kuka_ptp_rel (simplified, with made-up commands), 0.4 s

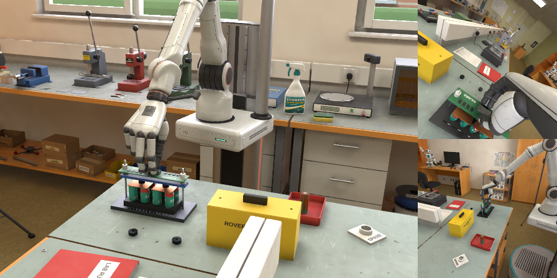R joints -9 12 122 17 9 -24, 624 124 141, 3 2 -100, 98 22 3, 25, tips 22 43 177, 34 89 178, 9 90 178, -14 57 87, -31 56 78. Torso joints 525. Base. Camera 1650 927 686, -81 -48 -33, -52 85 2

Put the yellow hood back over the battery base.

PTP_REL {A1 -0.04, A2 -2.02, A3 -0.66, A4 -5.63, A5 2.96, A6 4.22}
SET_ring({ring_x 0.2, ring_y -0.1, ring_z 3.8})
SET_little({little_x -0.7, little_y 1.5, little_z 4.2})
